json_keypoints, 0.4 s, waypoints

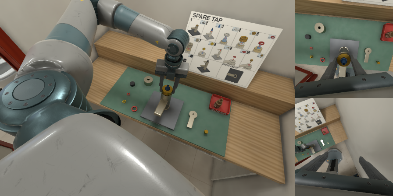R 463 -182 776, 4 -13 -99, -22 -97 12, 128. L 472 270 182, 0 0 -100, 55 -84 0, 51. Base. Head 44 56. Camera 106 51 718, 40 39 -83, 70 -72 0
{"right": {"points": [458.4, -165.5, 895.1, 479.6, -110.1, 767.2, 446.6, -253.2, 785.4]}, "left": {"points": [472.6, 269.3, 302.0, 491.9, 239.8, 181.9, 452.7, 299.4, 182.2]}, "base": [0.0, 0.0, 0.000], "head": [0.771, 0.972]}

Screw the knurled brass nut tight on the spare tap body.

{"right": {"points": [458.5, -165.6, 895.0, 479.7, -110.3, 767.1, 446.6, -253.4, 785.3]}, "left": {"points": [471.3, 269.7, 302.0, 456.7, 242.9, 181.9, 485.8, 297.0, 182.0]}, "base": [0.0, -0.1, 0.000], "head": [0.769, 0.971]}
